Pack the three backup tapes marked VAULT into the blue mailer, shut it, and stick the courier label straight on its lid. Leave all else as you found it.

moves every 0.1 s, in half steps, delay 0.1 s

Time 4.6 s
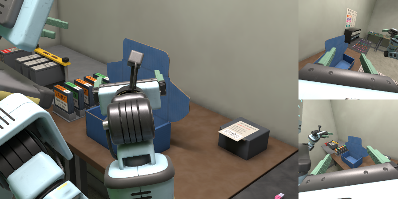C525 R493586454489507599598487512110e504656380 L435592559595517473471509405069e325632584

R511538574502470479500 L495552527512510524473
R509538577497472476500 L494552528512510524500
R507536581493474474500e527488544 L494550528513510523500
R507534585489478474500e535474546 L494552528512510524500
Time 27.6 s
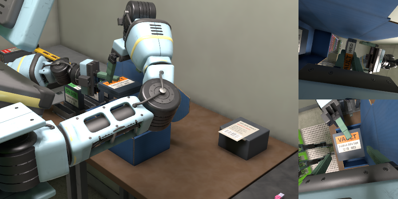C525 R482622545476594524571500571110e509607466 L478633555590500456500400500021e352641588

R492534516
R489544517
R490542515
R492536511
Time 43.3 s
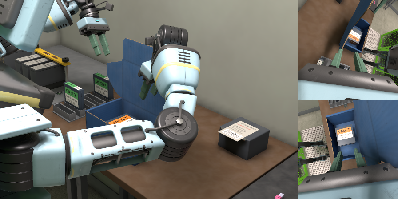C525 R503633535469590531571500571036e518617450 L462623595534581453442479422036e379609590

R583476451504500505500 L505518516530520500500
R585480455504500505500 L505520516528518499500
R588488467506500506500 L504518514523514499500
R584496483506500506500 L502514508516510499500
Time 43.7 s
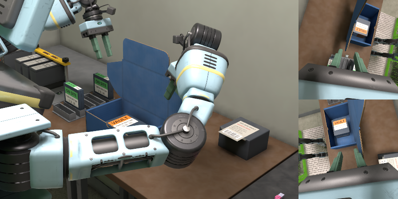C525 R521628524466588534571500571036e521615441 L463627598529590467431496428036e382607589

R564506502506500506500
R541510517504500505500
R519508515 L500500500500500500500
L500500500
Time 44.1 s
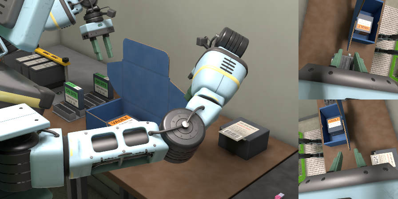C525 R534629525462585537571500571036e521613442 L463628599528591471428500430036e382607589

hold
hold
R493516510 L507518495
R485534519 L515536490
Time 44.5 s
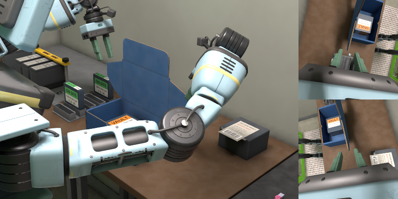C525 R534629526463585538571500571036e521613443 L463628599528591471428500430036e382607589

R481546524 L517550484
R480548521500500500497 L517552484500502500497
R482542517 L515546485
R486530513500500500497 L510532489500500500497
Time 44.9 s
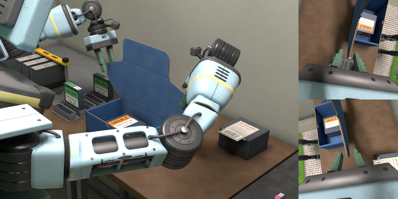C525 R530639530463585537571500571033e520618444 L467639596528591471428500431033e382613589

R492516507 L506516494
R496504503500500500497 L501504498500500500497
hold
R500500500500500500497 L500500500500500500497
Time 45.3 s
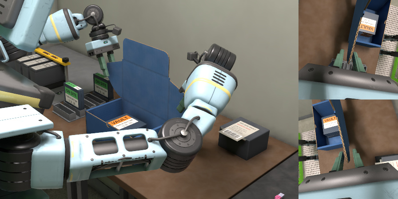C525 R528642532463585537571500571027e520621445 L468642594528591471428500431027e383615589

hold
R502500501500500500497 L500500500500500500497
hold
R500500500500500500497 L500500500500500500497
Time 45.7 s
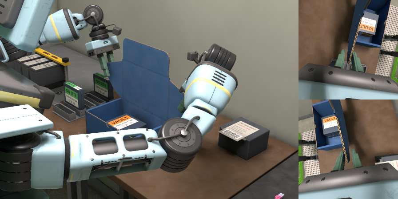C525 R528642532463585537571500571021e520621445 L468642594528591471428500431021e383615589

hold
R500500500500500500497 L500500500500500500497
hold
R500500500500500500497 L500500500500500500497
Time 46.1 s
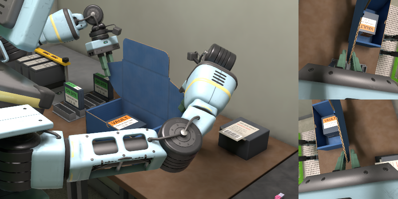C525 R528642532463585537571500571015e520621445 L468642594528591471428500431015e383615589

hold
R500500500500500500497 L500500500500500500497
hold
R500500500500500500497 L500500500500500500497
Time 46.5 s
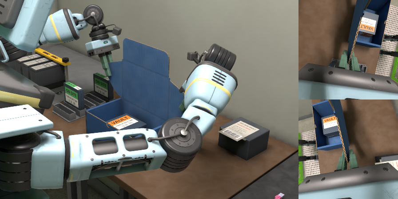C525 R528642532463585537571500571009e520621445 L468642594528591471428500431008e383615589

hold
R500500500500502500497 L500500500500498500500
R497500496500510500500 L497500496500490500500
R492500494500518500500 L493500492501482498497
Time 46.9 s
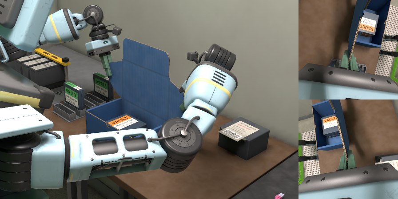C525 R528642532463585538572501570002e520621445 L468642594528591471429500430003e383615589

R489500492501526498506 L490500488501474498500
R485500490500534500500 L488500485498466499500
R483500489500536500500 L489500483498462499506
R482500491500536500500 L490500481498462499500
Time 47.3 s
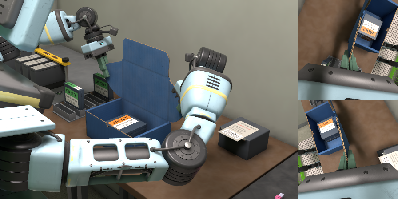C525 R525642529472585545585500552002e522624437 L466642591534591478446501416002e376616591

R481500492500538500500 L492500480497462501500
R480500494500538500500 L492500480497464501500
R480500496500536500500 L495500479498464499500
R480500496500536500500 L495500479498462499500e487490502
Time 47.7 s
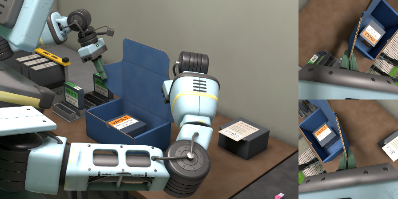C525 R521642528486585551597500526002e523626430 L464642587539591489471501404002e370617592

R479498498500536500500 L498500478497462501500
R478498499500536500500 L498500478497464501500
R479498500500536500500 L501500478500464500500
R478498502500536500500 L501500478500464500500
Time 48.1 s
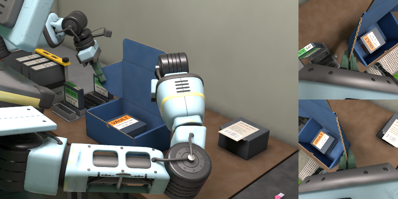C525 R517642527501585553600500498002e523626427 L463642583541591500499500400002e368615592

R479498505500536500500 L503500477497464501500
R479498505500536500500 L505500478497464501500
R480498508501536498500 L507500479500462500500
R479500509501536498500 L507500479500462500500
